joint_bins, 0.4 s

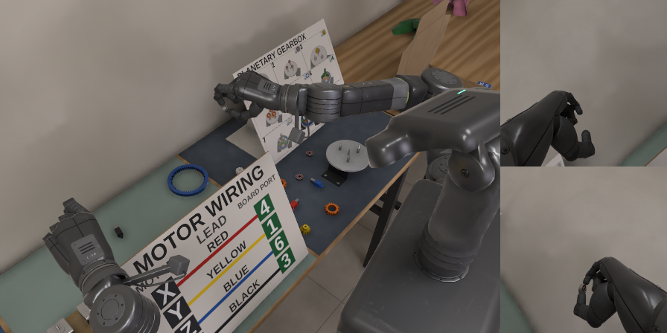R joints 72 69 -61 131 21 -47 62, 517 -206 344, 72 15 -67, 63 27 73, 8, tips 18 30 107, 18 62 109, 6 45 65, -10 42 58, -22 42 52. L joints 73 69 -63 131 20 -46 63, 518 203 346, 73 -15 -67, -62 27 -74, 19, tips 16 -23 106, 17 -71 108, 6 -43 74, -10 -40 66, -21 -39 60. Torso joints 296. Base. Camera 31 402 958, 39 -57 -72, -83 -56 0

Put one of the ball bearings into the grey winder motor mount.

128 128 128 128 128 128 128 0 128 128 128 128 128 128 128 128 128 128 128 128 128 128 128 128 128 128 128 128 128 128 51 128 128 128 128 128 128 128 128 128 128 128 128 128 128 128 128 114 150 84
